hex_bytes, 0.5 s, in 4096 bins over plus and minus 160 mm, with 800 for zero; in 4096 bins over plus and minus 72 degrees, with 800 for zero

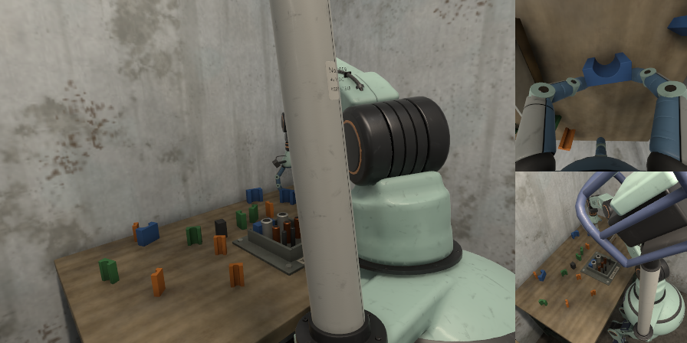R 119 349 1119, 0 100 -1, -18 1 98, 111, tips 0 -29 145, 45 25 147, -96 55 128. Base. Camera 397, -1 24 97, 100 6 0

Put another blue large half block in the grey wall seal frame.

8537674757FD7FF78E530800800800800800800800800800800800800
